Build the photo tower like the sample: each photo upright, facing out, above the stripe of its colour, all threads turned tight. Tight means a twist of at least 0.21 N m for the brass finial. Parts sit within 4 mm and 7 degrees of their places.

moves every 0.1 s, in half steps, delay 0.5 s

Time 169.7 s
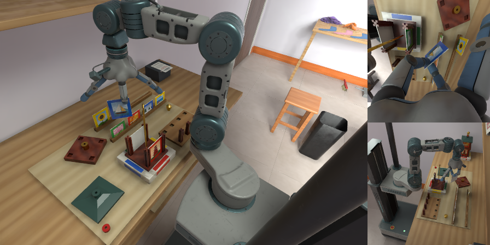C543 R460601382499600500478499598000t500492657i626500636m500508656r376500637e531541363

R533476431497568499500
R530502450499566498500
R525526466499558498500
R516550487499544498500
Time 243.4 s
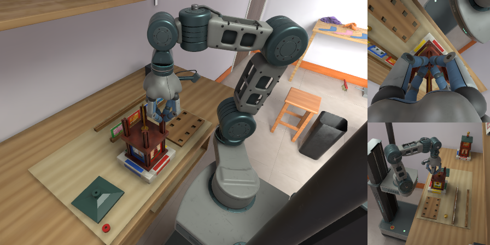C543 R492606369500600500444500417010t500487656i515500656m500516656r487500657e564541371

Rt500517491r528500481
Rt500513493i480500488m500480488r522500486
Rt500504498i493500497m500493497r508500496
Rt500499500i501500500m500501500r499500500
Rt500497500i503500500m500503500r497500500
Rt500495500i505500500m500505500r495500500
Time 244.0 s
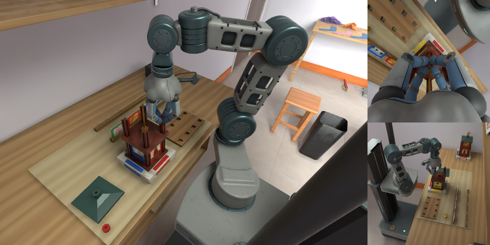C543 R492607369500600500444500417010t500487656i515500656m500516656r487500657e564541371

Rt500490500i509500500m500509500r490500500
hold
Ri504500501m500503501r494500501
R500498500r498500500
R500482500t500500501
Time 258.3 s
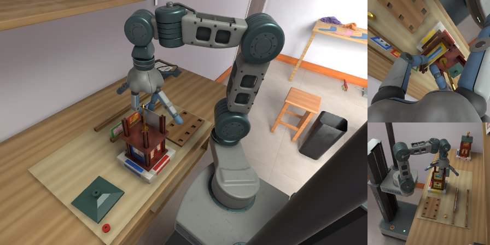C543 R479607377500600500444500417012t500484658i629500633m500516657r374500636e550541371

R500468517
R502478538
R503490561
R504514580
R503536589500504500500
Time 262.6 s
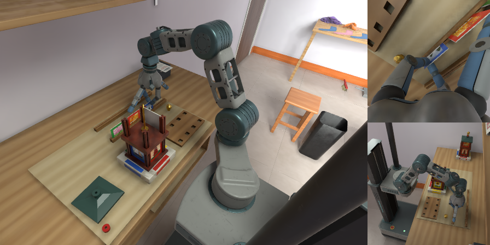C543 R473644437498600497417500556000t500492657i629500633m500508657r374500636e526553396

R511468474501516497500
R516458459503526497500
R513442441503538497500
R509428430503546497500
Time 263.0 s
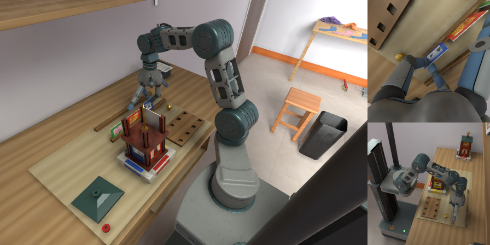C543 R473639436498600497418500558000t500492657i629500633m500509657r374500636e527551395

R501420426501552497500
R492418426499558498500
R481416426497560499500
R475416426497558499500
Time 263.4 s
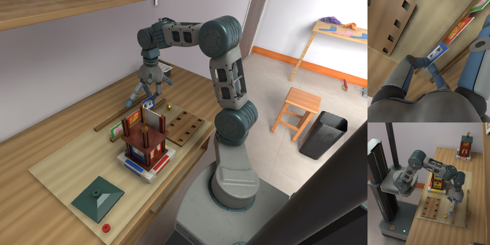C543 R476630429499600500430500571000t500492657i629500633m500509657r374500636e532546387

R471418426499542498500e497494482
R468420424500524500500e490496485
R468424420498514501500
R471430415497514499500
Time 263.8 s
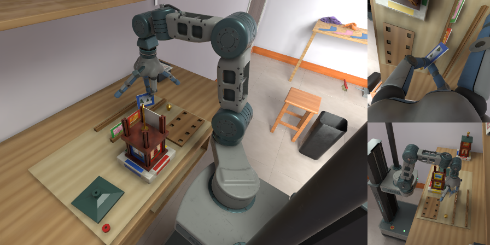C543 R475613413500600501464499593000t500492657i629500633m500509657r374500636e537542377

R480438411499528498500
R489448407500546500500
R502462402500554500500
R513474402497554499500
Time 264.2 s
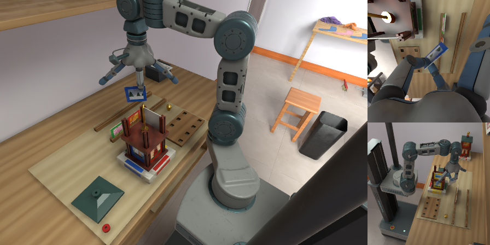C543 R468597397499600500486500599000t500492657i629500633m500509657r374500636e536541373

R526486408497550499500
R535496413498546501500
R536504428500536500500
R534506444499528498500
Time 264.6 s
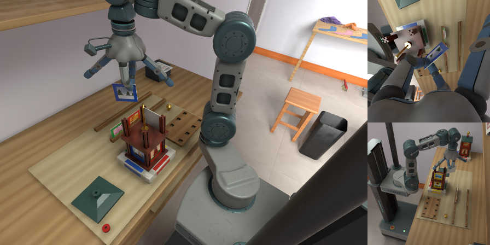C543 R466586378499600501515499599000t500492657i629500633m500509657r374500636e535541368

R524508463497520499500
R516510476497514499500
R510512487
R504512494
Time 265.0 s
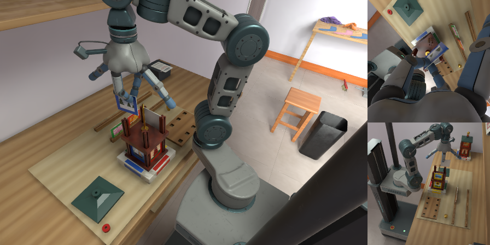C543 R472584360499600501546500589000t500492657i629500633m500509657r374500636e541541366

R500508500500500500500
hold
R500502500
hold
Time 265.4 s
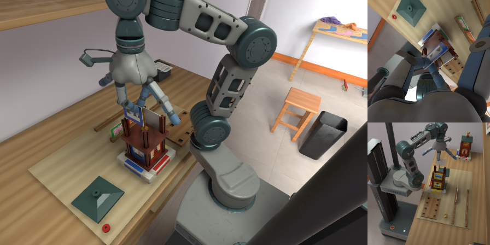C543 R476586354500600500555500583000t500492657i629500633m500509657r374500636e544542367

hold
hold
R498500501
R498504501
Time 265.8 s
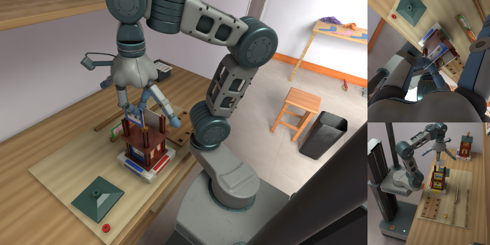C543 R476587354500600500556500583000t500492657i629500633m500509657r374500636e544542367

R498506501
R500508500
R500506500
R496504501
R494504502
R496506501
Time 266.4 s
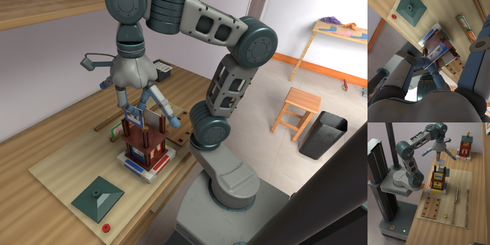C543 R476588354500600500555500583000t500492657i629500633m500509657r374500636e544542367

R500508500
R502508499
R502506499
R502504499
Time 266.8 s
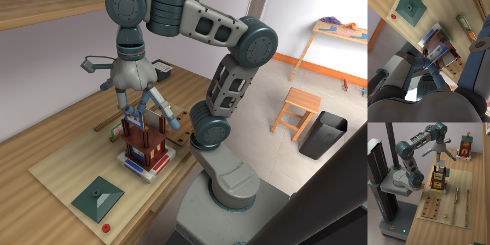C543 R475589354500600500555500583000t500492657i629500633m500509657r374500636e544542367

hold
hold
hold
R500522500
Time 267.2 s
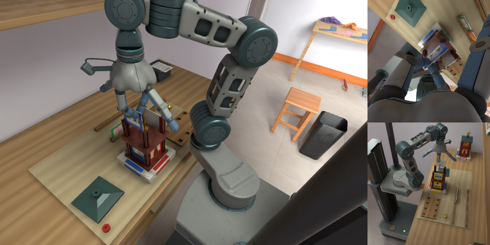C543 R475591354500600500555500583000t500492657i629500633m500509657r374500636e544542367

R501544502
R501554502
R501554502
R500546500
